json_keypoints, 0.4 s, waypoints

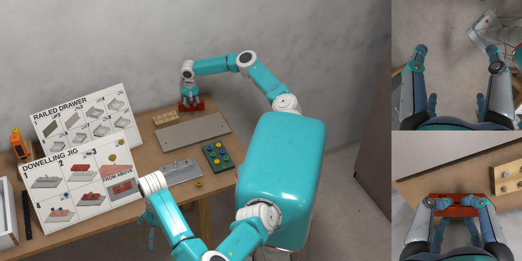R 540 -516 51, 2 -4 -100, 93 -37 3, 25, tips 0 -19 122, 19 0 122, 0 20 122, -19 0 123. L 311 371 347, 0 0 -100, 0 -100 0, 126, tips 0 73 123, 73 0 123, 0 -73 123, -73 0 123. Base. Camera -104 1069 1560, 26 -66 -70, -94 -32 -5
{"right": {"points": [537.5, -511.1, 171.3, 518.7, -507.7, 50.6, 560.8, -524.7, 52.1], "thumb": [0.0, -19.0, 122.2], "index": [19.1, 0.0, 122.5], "middle": [0.0, 19.9, 122.3], "ring": [-19.5, 0.0, 122.7]}, "left": {"points": [311.1, 371.1, 467.1, 310.9, 298.0, 347.1, 310.8, 444.1, 347.1], "thumb": [0.0, 72.7, 123.1], "index": [72.8, 0.0, 123.1], "middle": [0.0, -72.8, 123.1], "ring": [-72.8, 0.0, 123.1]}, "base": [0.0, 0.0, 0.000]}

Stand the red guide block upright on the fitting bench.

{"right": {"points": [518.6, -499.9, 172.2, 521.3, -525.0, 53.9, 550.6, -531.5, 59.9], "thumb": [0.0, -1.7, 112.1], "index": [-5.9, 0.0, 106.7], "middle": [0.0, -4.8, 107.0], "ring": [6.8, 0.0, 106.1]}, "left": {"points": [310.3, 371.5, 467.1, 310.2, 298.3, 347.2, 310.2, 444.4, 347.1]}}
